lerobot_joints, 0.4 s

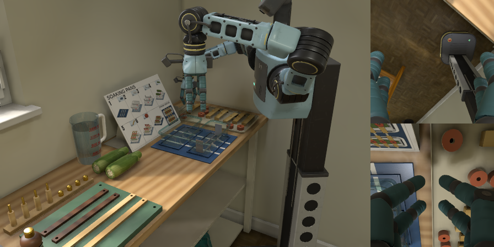R joints 77 93 -97 92 -90 70 -58, 370 -547 125, 0 0 -100, -54 -84 0, 16, tips 18 -16 131, 19 16 131, -19 16 131, -19 -16 131. L joints -4 125 26 104 129 -99 117, 384 336 466, 0 0 -100, 0 -100 0, 112, tips 19 66 131, 19 -66 131, -19 -66 131, -19 66 131. Torso joints 827. Base. Camera 439 1303 824, -2 -91 -41, -100 3 -2
{"right_j1.pos": 77.0, "right_j2.pos": 93.0, "right_j3.pos": -96.5, "right_j4.pos": 92.2, "right_j5.pos": -90.3, "right_j6.pos": 70.3, "right_j7.pos": -58.2, "right_grip.pos": 14, "right_thumb_x.pos": 18.3, "right_thumb_y.pos": -16.0, "right_thumb_z.pos": 131.1, "right_index_x.pos": 18.6, "right_index_y.pos": 15.8, "right_index_z.pos": 131.2, "right_middle_x.pos": -18.6, "right_middle_y.pos": 16.0, "right_middle_z.pos": 130.8, "right_ring_x.pos": -18.6, "right_ring_y.pos": -16.0, "right_ring_z.pos": 131.0, "left_j1.pos": -4.1, "left_j2.pos": 125.0, "left_j3.pos": 26.4, "left_j4.pos": 103.6, "left_j5.pos": 129.4, "left_j6.pos": -99.0, "left_j7.pos": 116.6, "left_grip.pos": 100, "left_thumb_x.pos": 18.6, "left_thumb_y.pos": 66.1, "left_thumb_z.pos": 131.0, "left_index_x.pos": 18.6, "left_index_y.pos": -66.1, "left_index_z.pos": 131.0, "left_middle_x.pos": -18.6, "left_middle_y.pos": -66.1, "left_middle_z.pos": 131.0, "left_ring_x.pos": -18.6, "left_ring_y.pos": 66.1, "left_ring_z.pos": 131.0, "t1.pos": 827.3, "forward.pos": 0.0, "left.pos": 0.0, "turn_left.pos": 0.0}

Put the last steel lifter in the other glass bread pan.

{"right_j1.pos": 77.0, "right_j2.pos": 93.2, "right_j3.pos": -96.5, "right_j4.pos": 92.7, "right_j5.pos": -90.6, "right_j6.pos": 70.3, "right_j7.pos": -57.8, "right_grip.pos": 14, "right_thumb_x.pos": 18.3, "right_thumb_y.pos": -15.2, "right_thumb_z.pos": 131.1, "right_index_x.pos": 18.6, "right_index_y.pos": 15.9, "right_index_z.pos": 131.1, "right_middle_x.pos": -18.6, "right_middle_y.pos": 16.1, "right_middle_z.pos": 130.8, "right_ring_x.pos": -18.6, "right_ring_y.pos": -16.2, "right_ring_z.pos": 131.0, "left_j1.pos": -4.0, "left_j2.pos": 124.7, "left_j3.pos": 26.2, "left_j4.pos": 103.6, "left_j5.pos": 129.2, "left_j6.pos": -99.1, "left_j7.pos": 116.3, "left_grip.pos": 100, "left_thumb_x.pos": 18.6, "left_thumb_y.pos": 66.1, "left_thumb_z.pos": 131.0, "left_index_x.pos": 18.6, "left_index_y.pos": -66.1, "left_index_z.pos": 131.0, "left_middle_x.pos": -18.6, "left_middle_y.pos": -66.1, "left_middle_z.pos": 131.0, "left_ring_x.pos": -18.6, "left_ring_y.pos": 66.1, "left_ring_z.pos": 131.0, "t1.pos": 827.3, "forward.pos": -1.8, "left.pos": -16.5, "turn_left.pos": 2.7}
